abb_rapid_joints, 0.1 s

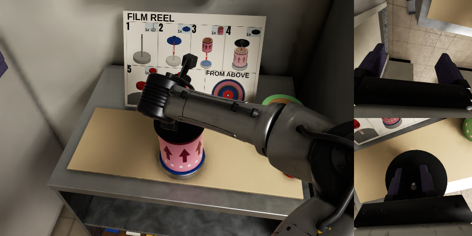R joints 111 43 -118 108 64 -64 -98, 602 -224 1101, 57 -8 -82, -14 -99 0, 27. L joints 118 35 -100 91 113 -96 56, 536 172 1257, 0 0 -100, 0 -100 0, 94. Torso joints 380. Base. Camera 148 -312 1607, 64 14 -75, 15 -99 -5
T_ROB_R: MoveAbsJ [111.0,42.6,-117.6,108.0,64.5,-63.6,-98.2], vmax, fine, tool0;
T_ROB_R: g_MoveTo 27.2;
T_ROB_L: MoveAbsJ [117.5,34.8,-99.6,91.2,112.6,-96.0,55.8], vmax, fine, tool0;
T_ROB_L: g_MoveTo 94.0;
Set_torso [380.3];
Set_base [0.0,0.0,0.0];

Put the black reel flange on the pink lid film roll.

T_ROB_R: MoveAbsJ [110.5,42.6,-117.7,108.0,63.9,-63.4,-97.8], vmax, fine, tool0;
T_ROB_R: g_MoveTo 0.4;
Set_base [0.0,-0.2,0.0];
